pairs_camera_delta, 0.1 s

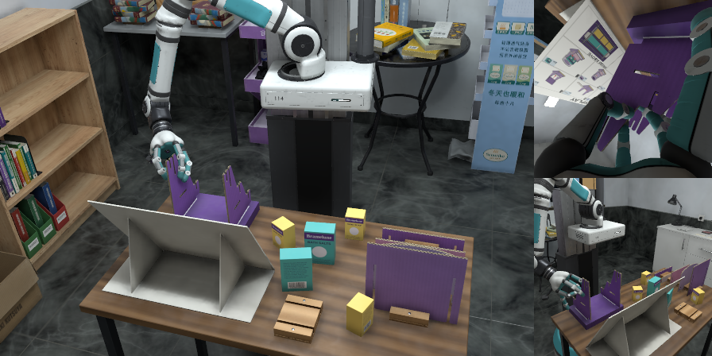R -271 0 1656, 28 88 -39, 93 -35 -11, 28, tips 0 14 127, 110 -36 130, 15 22 149, -14 22 149, -35 -11 147. Base. Camera 1035, -6 -84 -54

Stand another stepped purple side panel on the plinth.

position x=-1 y=+11 z=+2 rotation rx=+2.0 ry=+0.3 rz=-0.6 grip=-14 thumb thumb_x=+0 thumb_y=+6 thumb_z=-7 index index_x=+1 index_y=+0 index_z=-1 middle middle_x=-4 middle_y=-9 middle_z=-4 ring ring_x=+4 ring_y=-9 ring_z=-4 little little_x=-1 little_y=+0 little_z=+0
